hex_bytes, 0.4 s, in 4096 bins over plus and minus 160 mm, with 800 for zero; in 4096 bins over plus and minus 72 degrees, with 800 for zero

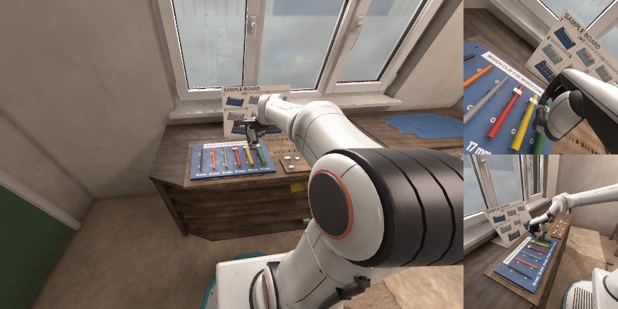R 94 487 608, 1 100 -1, -13 1 99, 0, tips 25 51 154, 26 80 156, 9 64 89, -14 60 80, -31 59 73. Base. Head -7 42. Camera 578, 0 67 74, 100 0 0

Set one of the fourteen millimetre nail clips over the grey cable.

CAC8FF8107F87FD805FFF800800800800800800800800800800800800800800800800800800800800
